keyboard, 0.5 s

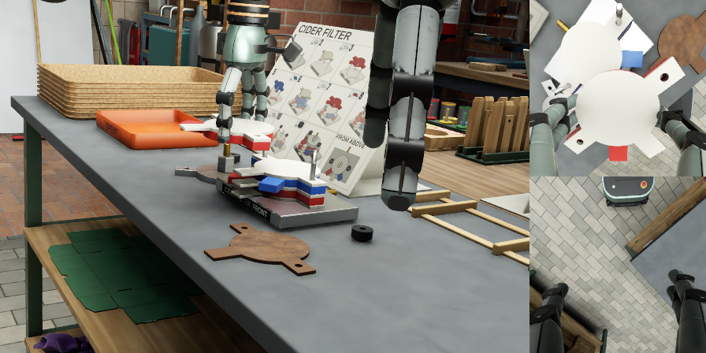R 89 87 400, 0 100 0, 15 0 99, 126, tips 0 -75 146, 12 74 147, -12 74 147. L -22 191 962, 0 100 0, -34 0 -94, 95, tips 0 57 146, 12 -55 147, -12 -55 147. Base. Camera 317, 2 27 96, 100 -9 0

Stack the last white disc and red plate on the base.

L> d71 r5 w20 q7 x15
